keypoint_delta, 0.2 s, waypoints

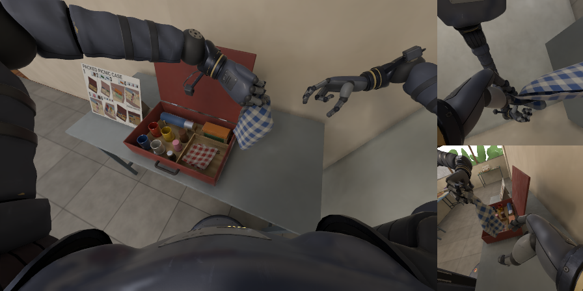R 334 345 372, -58 62 -53, -67 0 74, 71, tips 15 4 125, 23 90 125, 6 89 125, -10 41 66, -21 39 59. L 120 285 334, 83 50 26, -29 0 96, 0, tips 13 -41 124, 24 -47 125, 7 -53 126, -10 -43 56, -22 -42 51. Base. Head -3 58. Camera 727, 0 85 53, 100 0 0

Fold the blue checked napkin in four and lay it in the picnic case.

R500500500503500497497500503t500499499i500500501m500501500r500500499l500500500 L500500500t507464481i494515492m497520488r499500500l501501501 E500499
